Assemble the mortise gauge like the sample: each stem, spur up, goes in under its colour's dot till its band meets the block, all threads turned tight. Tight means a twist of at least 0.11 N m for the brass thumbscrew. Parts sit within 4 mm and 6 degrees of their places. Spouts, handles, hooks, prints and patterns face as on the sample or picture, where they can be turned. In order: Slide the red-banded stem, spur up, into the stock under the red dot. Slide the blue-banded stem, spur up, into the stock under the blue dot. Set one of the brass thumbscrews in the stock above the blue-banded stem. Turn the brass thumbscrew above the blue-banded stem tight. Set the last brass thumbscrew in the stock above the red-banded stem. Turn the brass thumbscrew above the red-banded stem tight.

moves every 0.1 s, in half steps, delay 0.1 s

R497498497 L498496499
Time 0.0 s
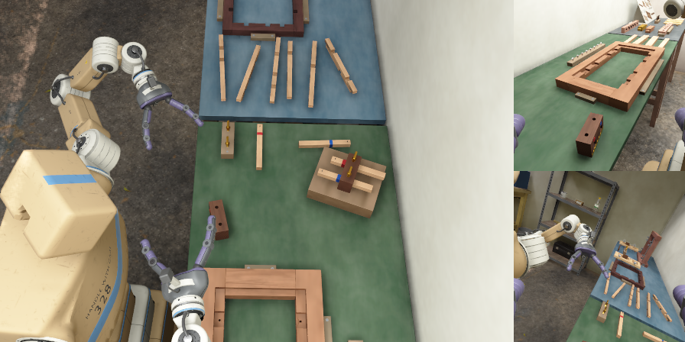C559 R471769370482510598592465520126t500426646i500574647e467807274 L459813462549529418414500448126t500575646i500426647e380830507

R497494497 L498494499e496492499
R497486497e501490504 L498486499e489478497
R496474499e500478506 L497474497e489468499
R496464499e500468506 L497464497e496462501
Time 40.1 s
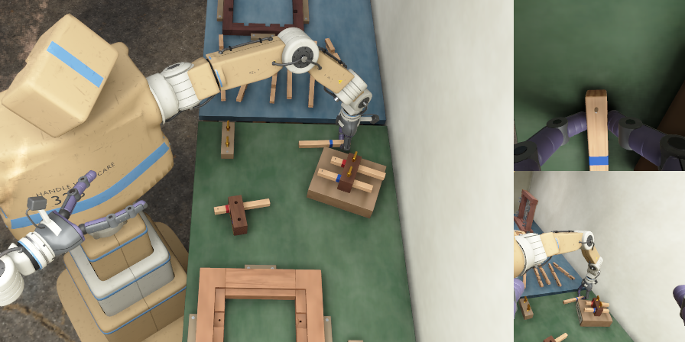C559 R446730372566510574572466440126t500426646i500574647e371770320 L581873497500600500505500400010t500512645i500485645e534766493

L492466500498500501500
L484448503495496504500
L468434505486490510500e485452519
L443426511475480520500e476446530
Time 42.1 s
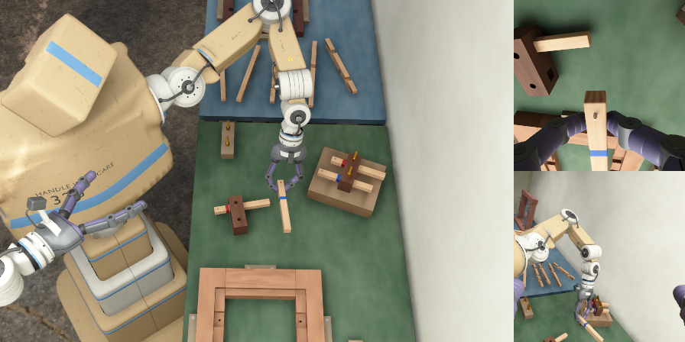C559 R445730372566510574572466440126t500426646i500574647e371769320 L527840431492591460597516518010t500511644i500485646e526762508

L428508407514450511500e572626353
L432508427512464507500e551568351
L438508441511474503500e535510368
L439512451511478503500e523480374
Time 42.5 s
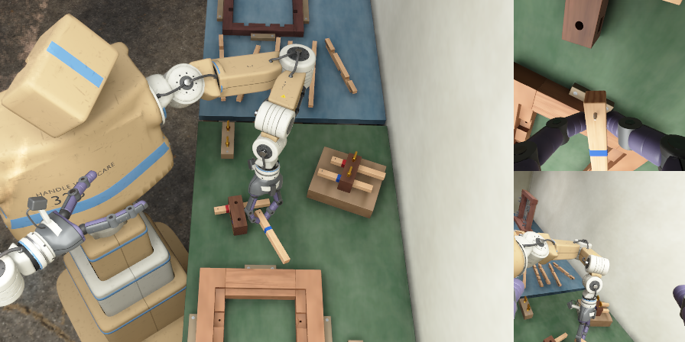C559 R446730372566510574572466440126t500426646i500574647e371769320 L514842413497594467585520548010t500511644i500485646e537778480

L428516442513472502500e512468346
L413520428516466504500e488458309
L402522417518462503500e458452291
L399524414518460503500e427448307
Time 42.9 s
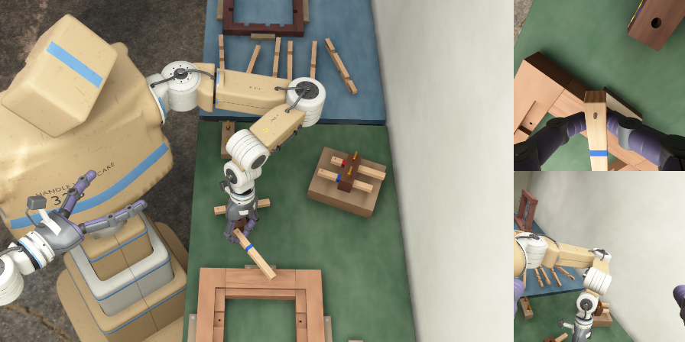C559 R446730372566510574572466440126t500426646i500574647e371769320 L499847400501597476573516567010t500511644i500485646e535770443

L397524414518460505500e400444328
L398524418516462506500e388450358
L402522417514464504500e381468381
L404524418514464504500e383498404
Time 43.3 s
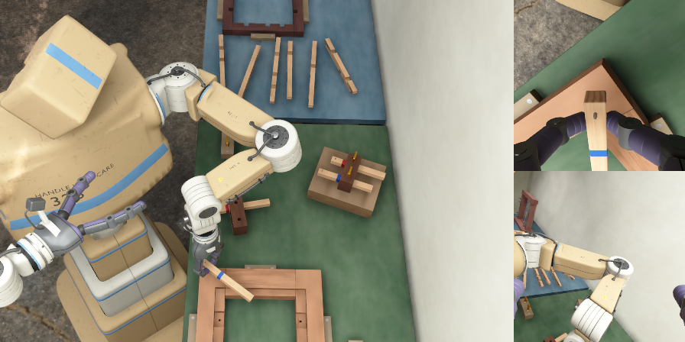C559 R445730372566510574572466440126t500426646i500574647e371769320 L481852384504599488554508584010t500511644i500485646e519761417

L422518434512470505500e404518433
L445512456507480504500e433520460
L468506478503490503500
L488500495
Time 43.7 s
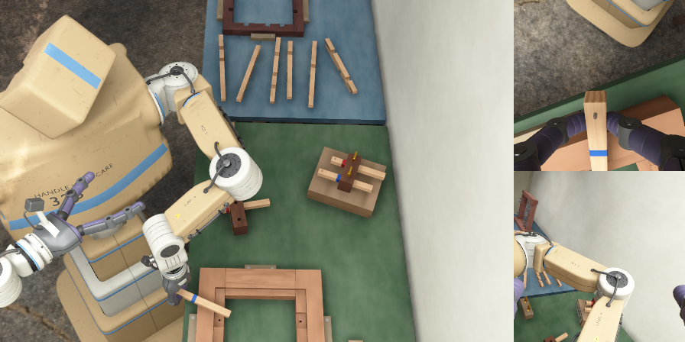C559 R445730371566510574572466440126t500426646i500574647e371769320 L464857369503600499533500594010t500511644i500485646e497763401

L497498503499500502500
Lt500471482i500545468
hold
L501496504500500500500
